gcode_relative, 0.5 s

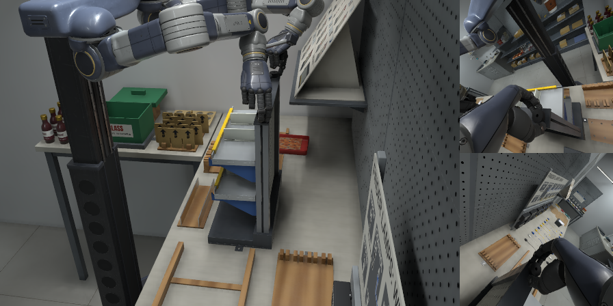R 486 -153 410, 0 0 -100, 23 -97 1, 25, tips 15 27 125, 24 66 125, 6 68 126, -10 42 59, -21 41 53. L 484 166 410, -1 -1 -100, 84 55 -1, 24, tips 15 -27 124, 24 -65 126, 6 -66 126, -10 -42 59, -21 -41 53. Base. Camera 617 -1228 912, -18 85 -50, 98 18 -4

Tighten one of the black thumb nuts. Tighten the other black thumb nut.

T1 G91 G1 X-0.3 Y-0.7 Z-1.4 A0.2 B-0.2 C29.7 S37.2
T1 M100 (thumb) 0.0 -7.3 -0.6
T1 M100 (index) 0.0 7.2 0.0
T1 M100 (middle) 0.2 8.0 0.4
T1 M100 (ring) 0.1 0.0 2.2
T1 M100 (little) -0.4 0.3 2.4
T2 G91 G1 X-0.3 Y0.4 Z-0.2 A0.0 B-0.2 C29.8 S37.9
T2 M100 (thumb) -0.1 6.6 0.3
T2 M100 (index) 0.2 -8.7 -0.5
T2 M100 (middle) 0.0 -7.3 0.3
T2 M100 (ring) 0.3 0.3 3.3
T2 M100 (little) -0.4 2.0 2.9
